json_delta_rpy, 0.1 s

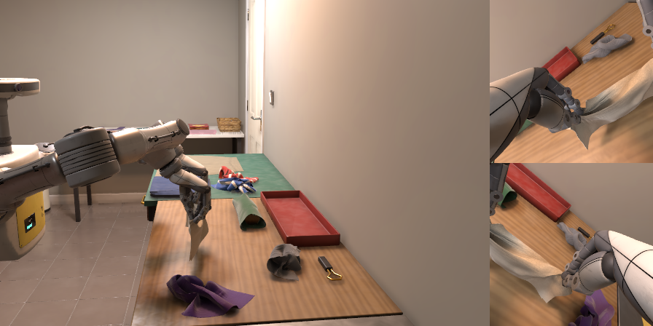R 599 -96 156, -1 0 -100, 100 6 -1, 0, tips 17 44 134, 24 52 135, 7 55 135, -11 52 131. L 598 91 155, -1 0 -100, -100 3 1, 0, tips 17 -43 135, 29 -52 134, 7 -54 136, -12 -51 131. Base. Camera 601 -1314 571, 11 97 -21, 99 -11 1

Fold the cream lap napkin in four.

{}
